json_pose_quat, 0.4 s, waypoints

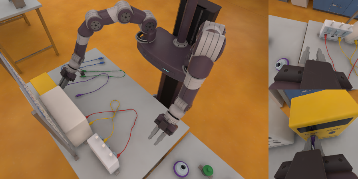R 620 -387 71, 75 0 -66, -1 -100 -1, 14. L 472 291 185, 74 0 -68, 0 -100 0, 28. Base. Camera 745 424 966, -42 -42 -80, -73 68 2
{"right": {"position": [0.620, -0.387, 0.071], "rotation": [0.003, -0.911, 0.005, -0.412], "gripper": 0.014}, "left": {"position": [0.472, 0.291, 0.185], "rotation": [0.002, 0.916, 0.000, 0.402], "gripper": 0.028}, "base": [0.000, 0.000, 0.000]}

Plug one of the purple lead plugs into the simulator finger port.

{"right": {"position": [0.630, -0.387, 0.072], "rotation": [0.003, -0.908, 0.004, -0.418], "gripper": 0.000}, "left": {"position": [0.473, 0.291, 0.185], "rotation": [0.002, 0.916, 0.000, 0.401]}}
